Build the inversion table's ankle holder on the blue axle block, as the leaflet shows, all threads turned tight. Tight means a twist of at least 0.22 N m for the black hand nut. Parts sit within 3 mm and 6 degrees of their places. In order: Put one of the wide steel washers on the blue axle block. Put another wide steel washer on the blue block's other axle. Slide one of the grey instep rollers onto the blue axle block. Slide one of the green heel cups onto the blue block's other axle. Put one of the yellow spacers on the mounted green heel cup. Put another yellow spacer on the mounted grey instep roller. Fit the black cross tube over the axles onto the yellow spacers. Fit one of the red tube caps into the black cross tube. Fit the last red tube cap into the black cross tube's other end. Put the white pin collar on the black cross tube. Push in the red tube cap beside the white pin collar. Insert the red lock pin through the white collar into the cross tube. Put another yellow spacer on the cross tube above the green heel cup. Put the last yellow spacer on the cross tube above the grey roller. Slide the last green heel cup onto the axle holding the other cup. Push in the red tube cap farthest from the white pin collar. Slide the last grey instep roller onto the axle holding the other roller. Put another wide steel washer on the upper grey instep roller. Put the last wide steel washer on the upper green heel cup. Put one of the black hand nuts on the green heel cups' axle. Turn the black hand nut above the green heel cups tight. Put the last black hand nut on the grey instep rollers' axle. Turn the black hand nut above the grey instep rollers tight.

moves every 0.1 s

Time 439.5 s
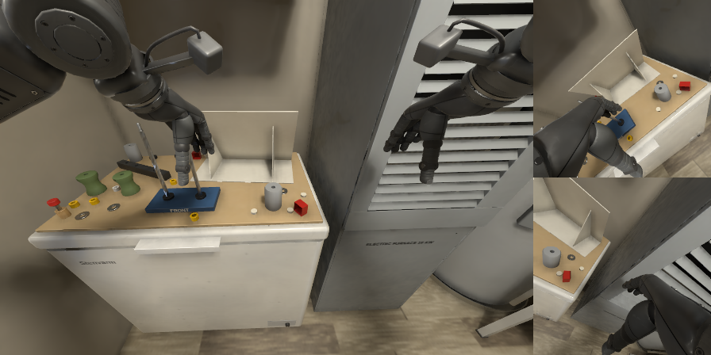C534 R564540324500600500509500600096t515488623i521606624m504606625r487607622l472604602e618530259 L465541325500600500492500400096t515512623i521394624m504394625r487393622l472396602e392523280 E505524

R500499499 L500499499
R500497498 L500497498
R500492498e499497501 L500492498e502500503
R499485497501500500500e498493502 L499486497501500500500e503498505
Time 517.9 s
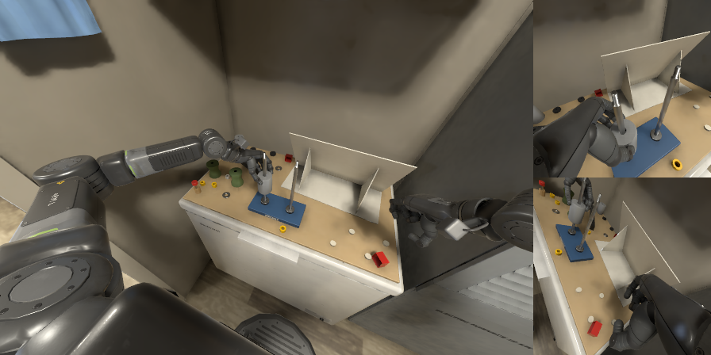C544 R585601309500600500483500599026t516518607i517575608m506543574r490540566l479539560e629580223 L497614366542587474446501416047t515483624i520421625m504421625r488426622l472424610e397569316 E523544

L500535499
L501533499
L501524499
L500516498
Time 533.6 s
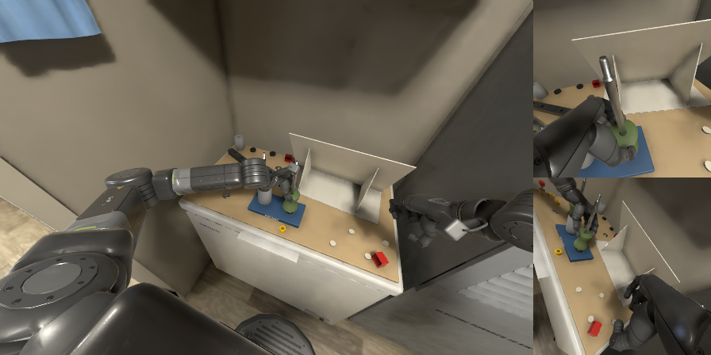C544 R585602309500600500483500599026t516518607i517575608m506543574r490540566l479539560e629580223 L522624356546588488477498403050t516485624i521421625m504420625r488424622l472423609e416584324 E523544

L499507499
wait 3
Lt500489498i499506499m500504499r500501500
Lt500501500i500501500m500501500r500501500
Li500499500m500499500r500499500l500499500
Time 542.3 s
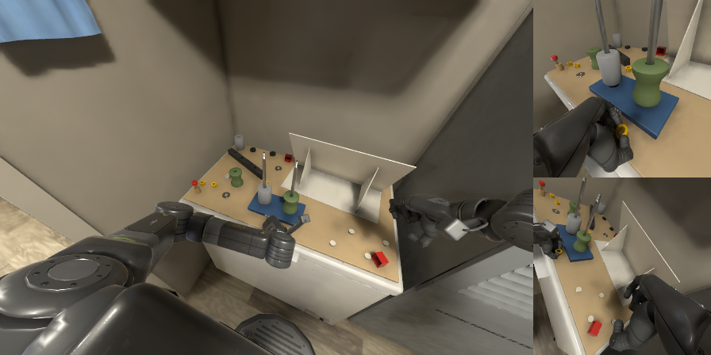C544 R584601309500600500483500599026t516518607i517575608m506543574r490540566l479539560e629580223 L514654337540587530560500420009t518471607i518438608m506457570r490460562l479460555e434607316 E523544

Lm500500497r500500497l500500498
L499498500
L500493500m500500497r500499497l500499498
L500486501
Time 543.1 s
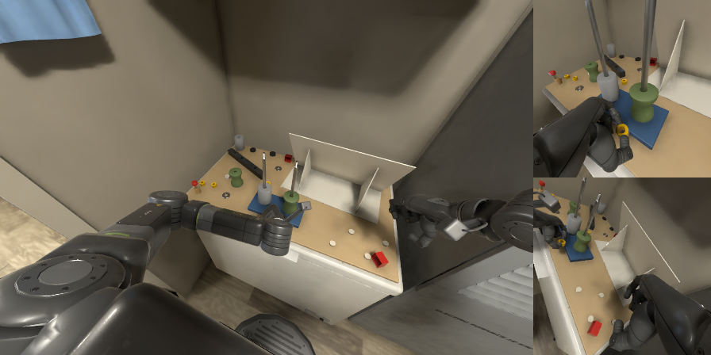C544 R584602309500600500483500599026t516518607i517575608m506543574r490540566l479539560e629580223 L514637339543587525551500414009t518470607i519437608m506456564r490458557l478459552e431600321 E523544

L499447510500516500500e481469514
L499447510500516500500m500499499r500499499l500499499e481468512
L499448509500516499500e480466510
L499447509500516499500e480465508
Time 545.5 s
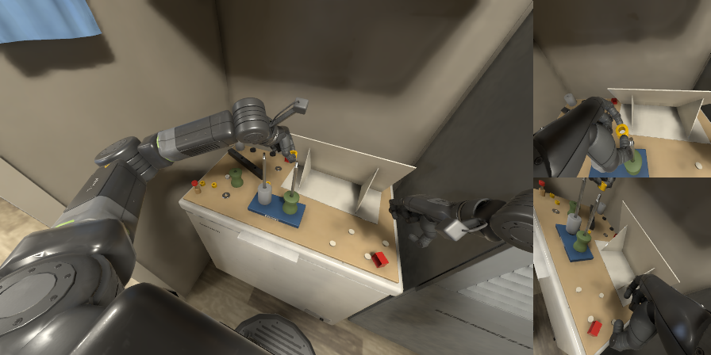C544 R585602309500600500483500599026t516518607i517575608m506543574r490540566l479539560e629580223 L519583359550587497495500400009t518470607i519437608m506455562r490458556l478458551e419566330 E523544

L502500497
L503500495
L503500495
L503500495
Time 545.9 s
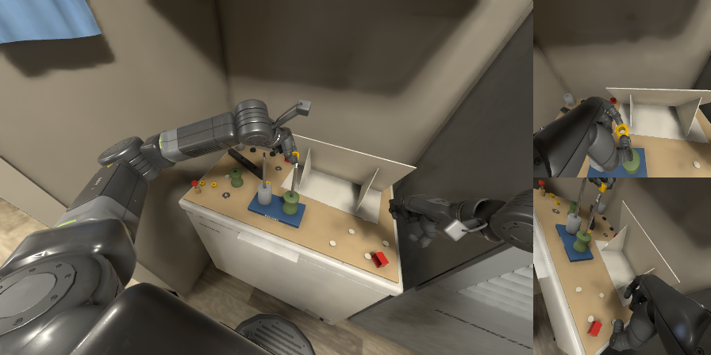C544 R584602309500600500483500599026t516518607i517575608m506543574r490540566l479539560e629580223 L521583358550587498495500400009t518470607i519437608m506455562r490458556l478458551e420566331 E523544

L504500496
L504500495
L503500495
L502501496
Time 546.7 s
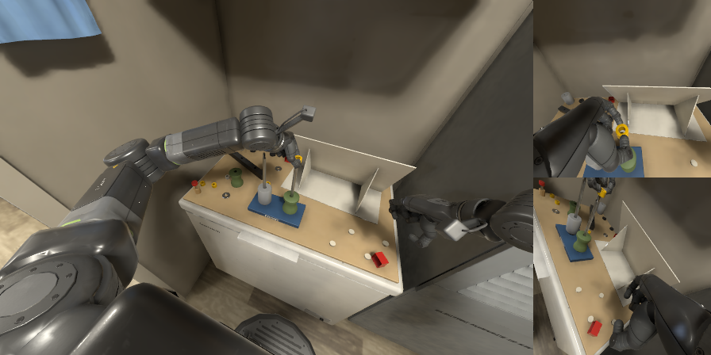C544 R584602309500600500483500599026t516518607i517575608m506543574r490540566l479539560e629580223 L523586356550587498495500400009t518470607i519437608m506455562r490458556l478458551e422568331 E523544

L499504499
L499504499
L499504499
L499504499
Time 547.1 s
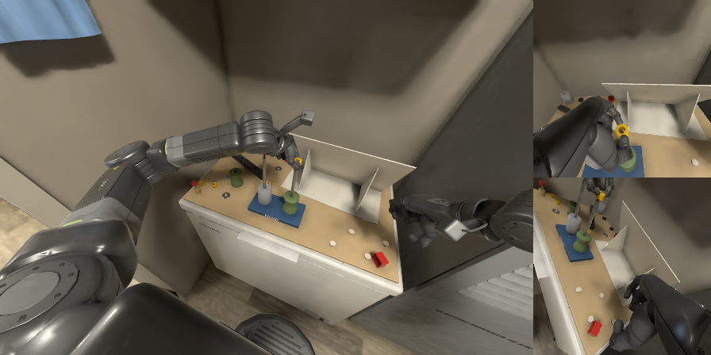C544 R585602309500600500483500599026t516518607i517575608m506543574r490540566l479539560e629580223 L523588356550587497495500400009t518470607i519437608m506455562r490458556l478458551e421569331 E523544

L499504499t501492495r500499500
L499504499
L499504499
L499504499
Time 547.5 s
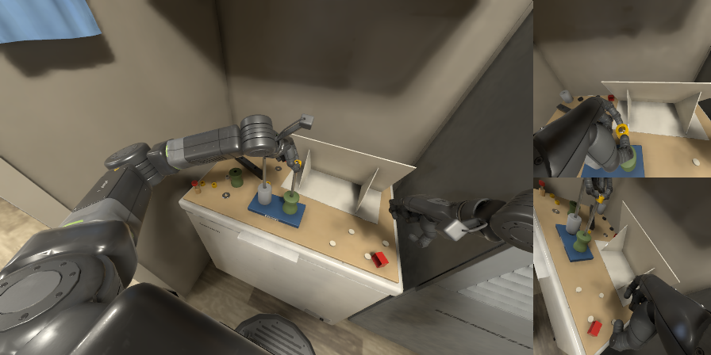C544 R585602309500600500483500599026t516518607i517575608m506543574r490540566l479539560e629580223 L523590356550587498495500400009t519470606i519437608m506455562r490457556l478458551e421570331 E523544

L499503499
L499502499
L500498499
L500497500
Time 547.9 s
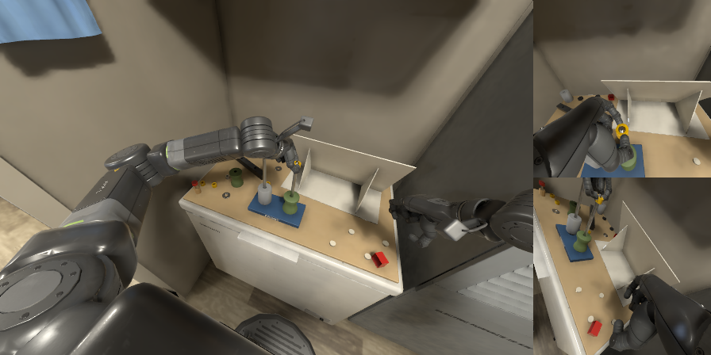C544 R585602309500600500483500599026t516518607i517575608m506543574r490540566l479539560e629580223 L523591356550587497495500400009t519470606i519437608m506455562r490457556l478458551e421571331 E523544

hold
hold
hold
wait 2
L499499499501501500500
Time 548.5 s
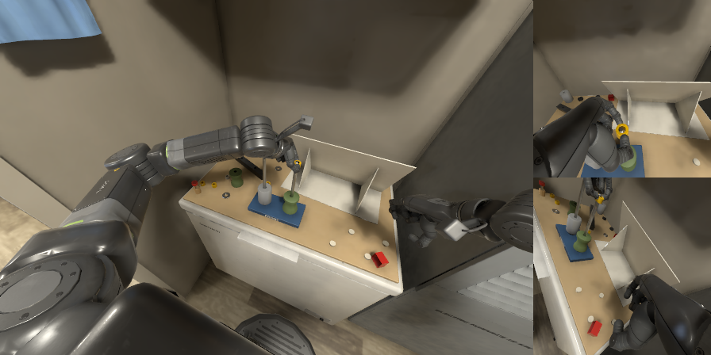C544 R585602309500600500483500599026t516518607i517575608m506543574r490540566l479539560e629580223 L523590356550587498495500400009t519470606i519437608m506455562r490457556l478458551e421570331 E523544

L499499498
L499501498
L499501499
L499501499
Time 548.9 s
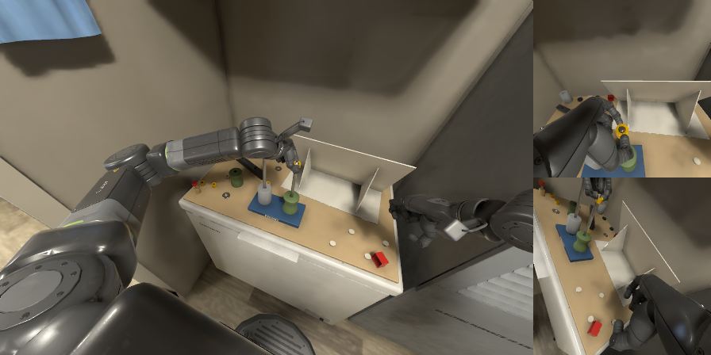C544 R585602309500600500483500599026t516518607i517575608m506543574r490540566l479539560e629580223 L523591356550587498494501400009t519470606i519437608m506455562r490457556l478458551e420571330 E523544

hold
hold
Lt499492496
hold
hold
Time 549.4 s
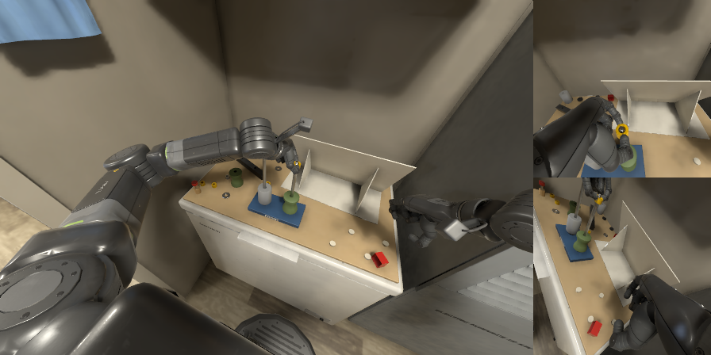C544 R585602309500600500483500599026t516518607i517575608m506543574r490540566l479539560e629580223 L523591356550587498494501400009t518470607i519437608m506455562r490457556l478458551e420571330 E523544

L499498499
hold
hold
hold
L499507499
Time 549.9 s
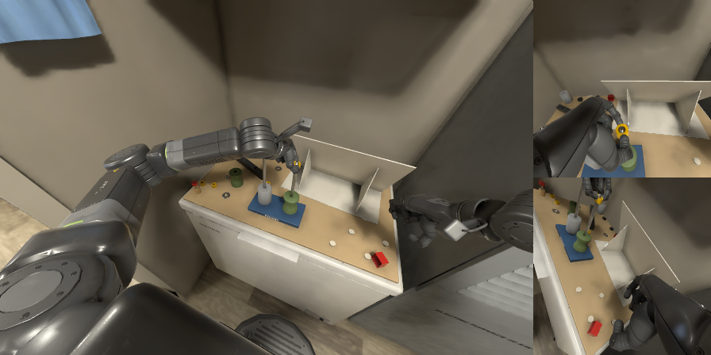C544 R585602309500600500483500599026t516518607i517575608m506543574r490540566l479539560e629580223 L523591356550587498494501400009t518470607i519437608m506455562r490457556l478458551e420571330 E523544

L499517499
L499527499
L499531499
L499533499
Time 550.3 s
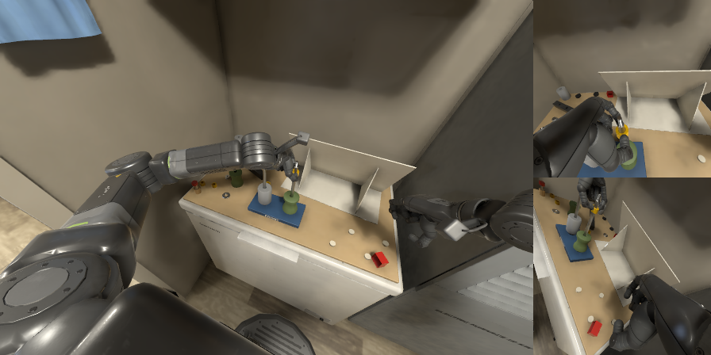C544 R585602309500600500483500599026t516518607i517575608m506543574r490540566l479539560e629580223 L522601356550587498494501400009t518470607i519437608m506455562r490457556l478458551e419576329 E523544

L499533499
L500533499e498512495
L500533498
L499531499
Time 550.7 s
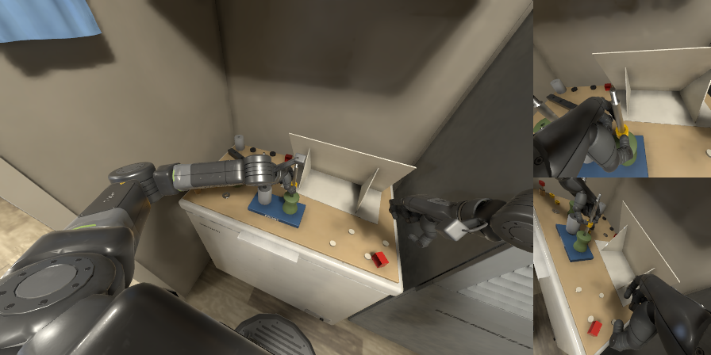C544 R585602309500600500483500599026t516518607i517575608m506543574r490540566l479539560e629580223 L523615356550587498494501400009t518470607i519437608m506455562r490457556l478458551e418581326 E523544

L499528499
L499521499
L499514499
L499506499
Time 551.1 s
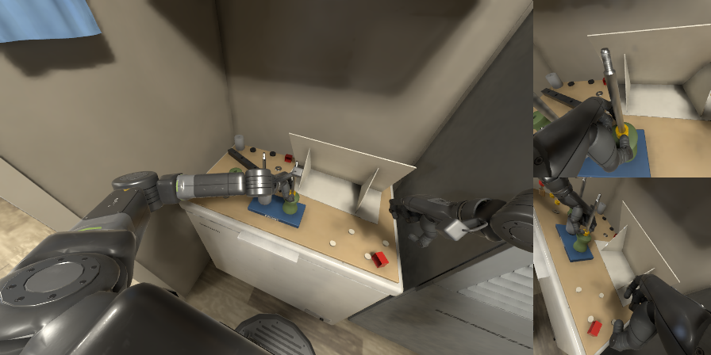C544 R585602309500600500483500599026t516518607i517575608m506543574r490540566l479539560e629580223 L522625356550587498494501400009t518470607i519437608m506455562r490457556l478458551e418586324 E523544

hold
hold
R489499503 Lt500494497i501508496
R478499508 Lt500498499i500503499
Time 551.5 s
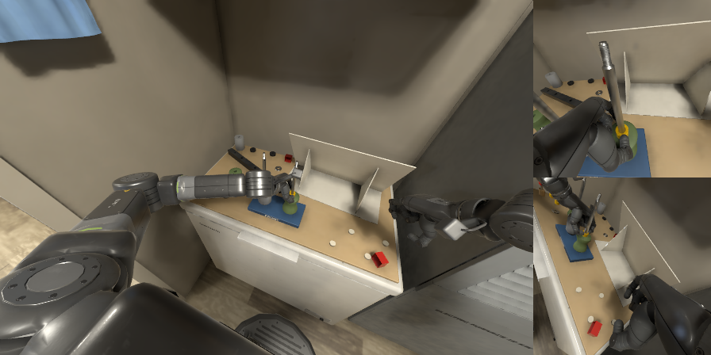C544 R583602309500600500483500599026t516518607i517575608m506543574r490540566l479539560e628580224 L522626356550587498494501400009t518470607i519437608m506455562r490457556l478458551e418586324 E523544

R466499513 Lt500501500i500499500
R461499515 L499497500t500502500
R465498514 L499489500t500503500i500498500
R475498510 L500479499t500503500i500498499
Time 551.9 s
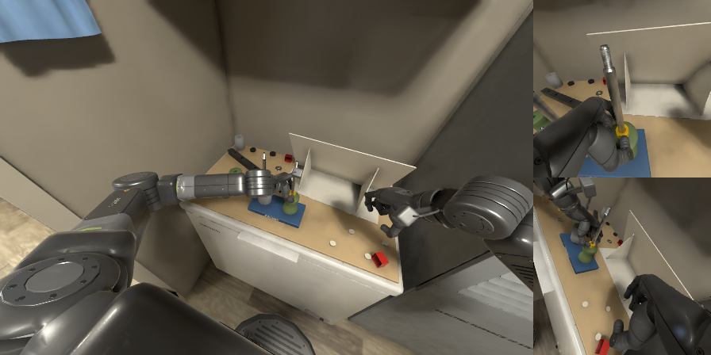C544 R569601315500600500483500599026t516518607i517575608m506543574r490540566l479539560e623584238 L522624356550587498494501400012t518472607i519436609m506455562r490457556l478458551e418586324 E523544

R487499504 L500465498t499505500i499494499m500501502r500501501l500501501e501484507
L500454498t499505500i499493500m500501506r500500503e501478509
L499448499i499495500r500502506l501502505e502477509
L498447500500502501500t499501500i499498500m500500506r500501503l501501503e501475509
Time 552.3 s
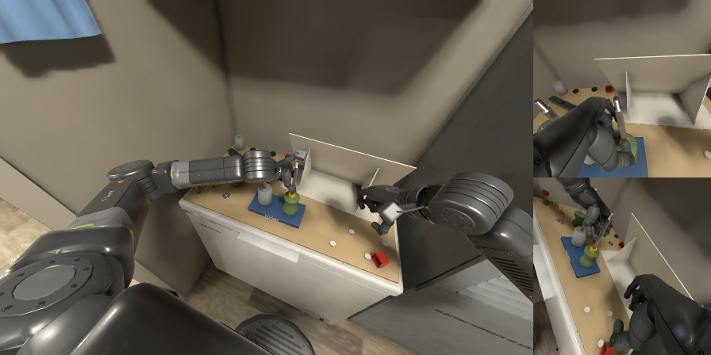C544 R566602316500600500483500599026t516518607i517575608m506543574r490540566l479539560e622585242 L522610356550587498494501400020t517477607i518429608m506456566r490457558l478459552e418578327 E523544

L494447503500506501500m500500506r500503504l501501506
L490447505500510502500r500501505
L487447506500512503500m500500503l500501504
L486448506500514503500r500500502
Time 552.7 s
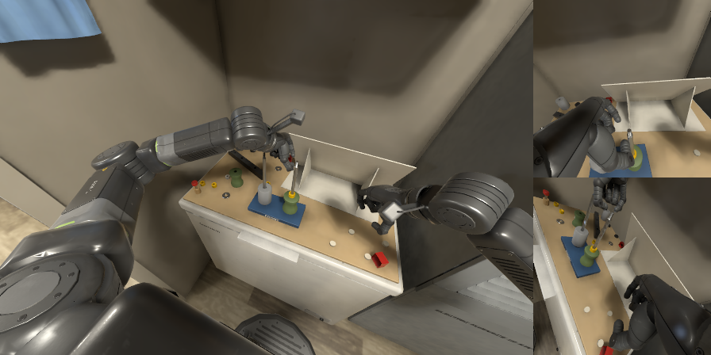C544 R566602316500600500483500599026t516518607i517575608m506543574r490540566l479539560e622585242 L519585358547588492482501402020t517478607i517428608m506456573r490460565l479461559e416567329 E523544

L485453507501515503500m500500501r500500501
L485461507501516503500
L483474508501517504500
L483487508502518504500
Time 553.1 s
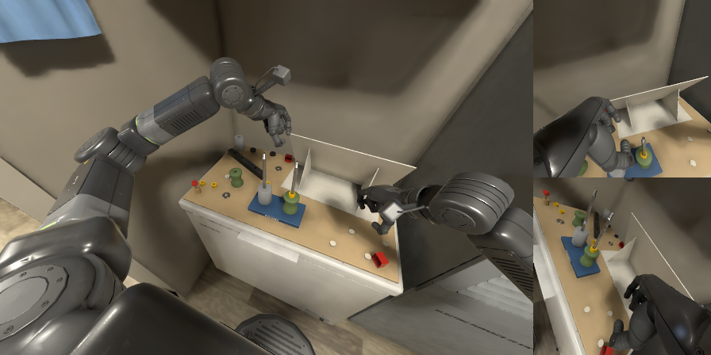C544 R566602316500600500483500599026t516518607i517575608m506543574r490540566l479539560e622585242 L512569361539590483460500408020t517478607i517428608m506456574r490460566l478461559e413560329 E523544

L484499507502517503500
L485506507502515502500e491500495
L489507505502512502500
L493505502501508502500
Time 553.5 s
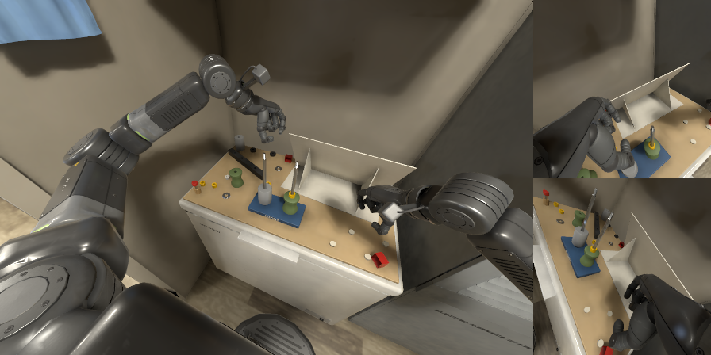C544 R566602316500600500483500599026t516518607i517575608m506543574r490540566l479539560e622585241 L506571364532592478441501419020t517478607i517428608m506456574r490460566l478461559e410560327 E523544

L496502500500504501500
hold
L500499499
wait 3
L501499498
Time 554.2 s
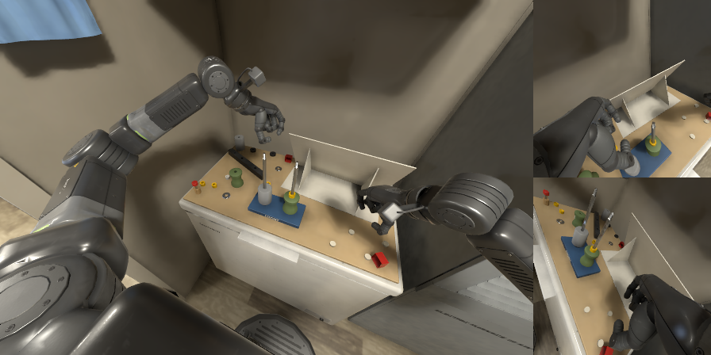C544 R566602316500600500483500599026t516518607i517575608m506543574r490540566l479539560e622585241 L505572364530592477438500421020t517478607i517428608m506456574r490460566l478461559e410560327 E523544

R501499498
L501499498
hold
hold
L500499499
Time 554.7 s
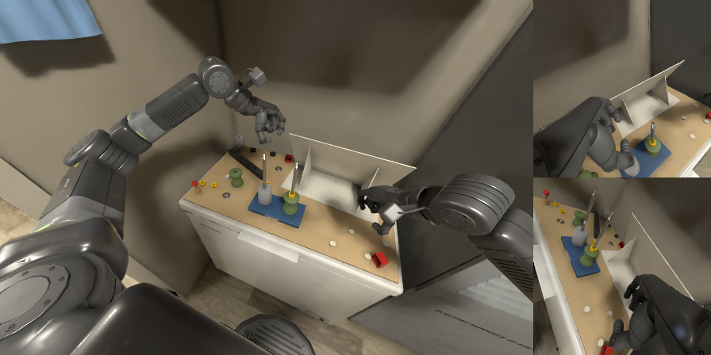C544 R566602316500600500483500599026t516518607i517575608m506543574r490540566l479539560e622585241 L505572364530593477438500421020t517478607i517428608m506456574r490460566l478461559e410560327 E523544

B501500496
B506501484
B512502466
B517502450
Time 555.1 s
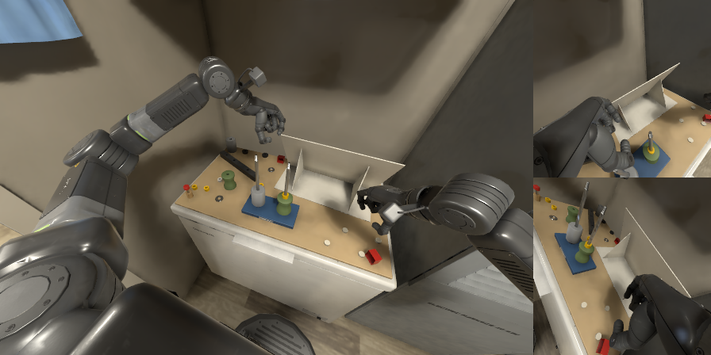C544 R566602317500600500483500599026t516518607i517575608m506543574r490540566l479539560e622585244 L505572365530593477438501421020t517478607i517428608m506456574r490460566l478461559e408560325 E523544

B520503440
B522503435
B523503434
B521502439
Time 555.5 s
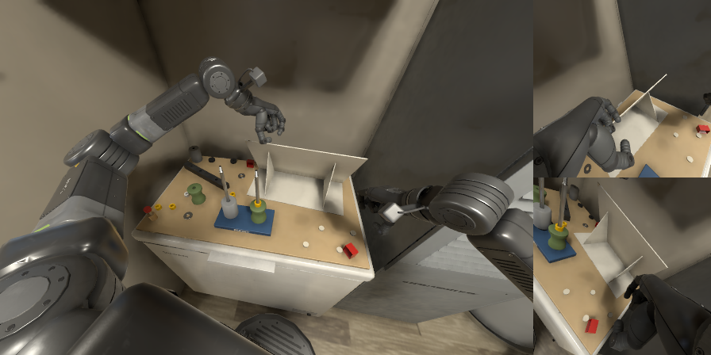C544 R566602316500600500483500599026t516518607i517575608m506543574r490540566l479539560e622585242 L505572364530592476438500421020t517478607i517428608m506456574r490460566l478461559e407560323 E523544

B517502450
B512501465
B506501483
hold
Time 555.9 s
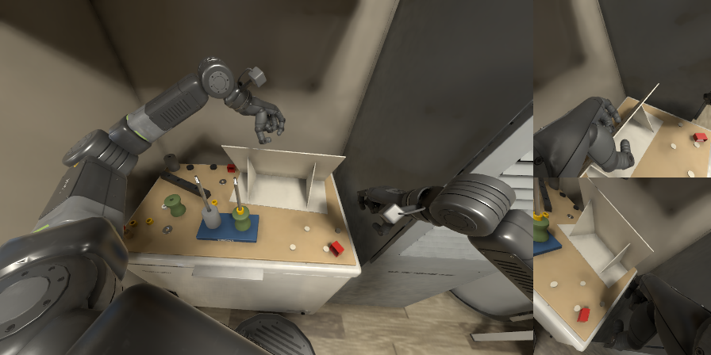C544 R566602315500600500483500599026t516518607i517575608m506543574r490540566l479539560e621585240 L504572364530593476438500421020t517478607i517428608m506456574r490460566l478461559e409560326 E523544

hold
hold
hold
hold
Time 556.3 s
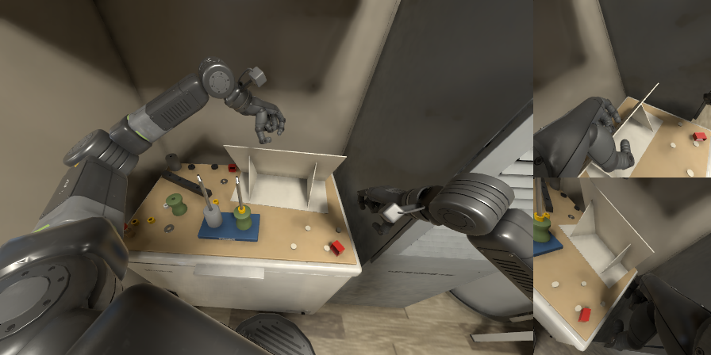C544 R566602316500600500483500599026t516518607i517575608m506543574r490540566l479539560e622585241 L505572364530593477438500421020t517478607i517428608m506456574r490460566l478461559e410560327 E523544

hold
hold
hold
hold
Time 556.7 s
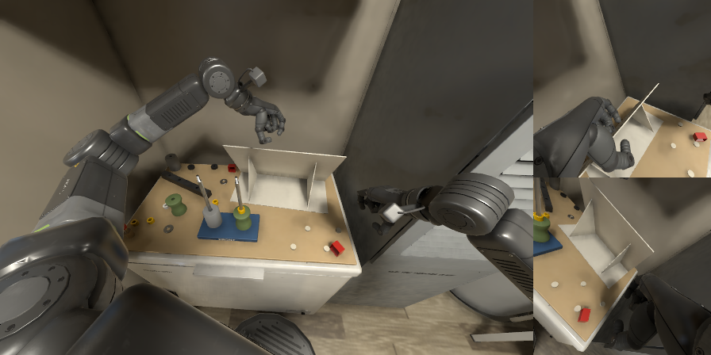C544 R566602316500600500483500599026t516518607i517575608m506543574r490540566l479539560e622585241 L505572364530593477438500421020t517478607i517428608m506456574r490460566l478461559e410560327 E523544

hold
L491502497499501499500
L480505495497502499500
L466503494494507500500
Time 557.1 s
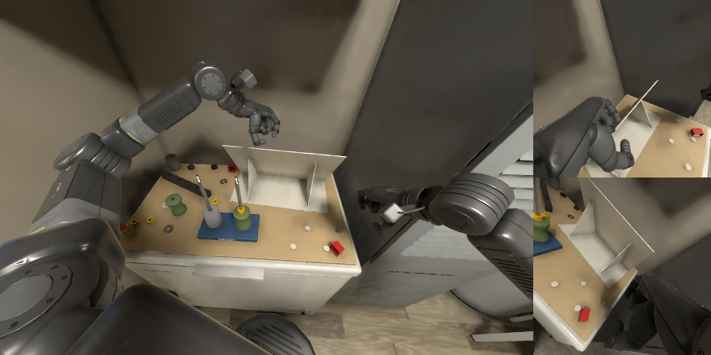C544 R566602316500600500483500599026t516518607i517575608m506543574r490540566l479539560e622585241 L501573363530592474437499422020t517478607i517428608m506456574r490460566l478461559e406561324 E523544

L457499493493512501500
L453499494492515501500
L453503495492516502500
L454508497493517503500
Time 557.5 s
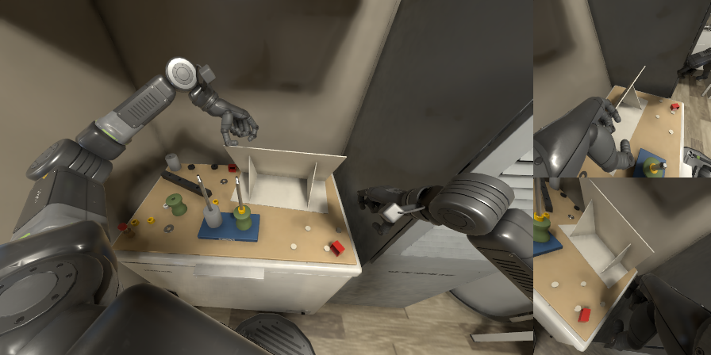C544 R566602316500600500483500599026t516518607i517575608m506543574r490540566l479539560e622585241 L482574361522589459423490436020t517478607i517428608m506456574r490460566l478461559e399561319 E523544

L455513498495518503500
L456520498496518502500
L456526499496517502500
L458532500497517502500
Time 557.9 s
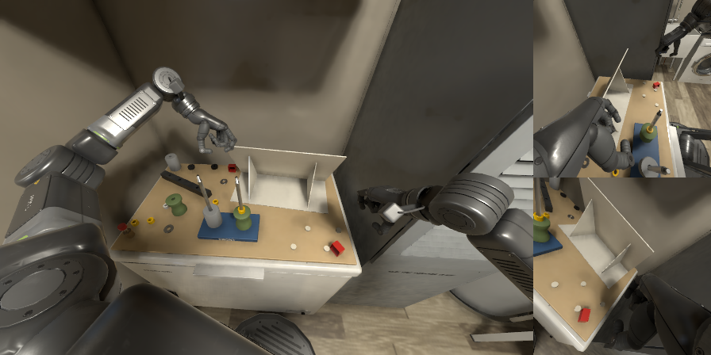C544 R566602316500600500483500599026t516518607i517575608m506543574r490540566l479539560e622585241 L460584360507585448409484461020t517478607i517428608m506456574r490460566l478461559e395563316 E523544

L462535500498517501500
L466540500499516501500e499507498
L471543501500515500500e501507500
L477546502500515499500
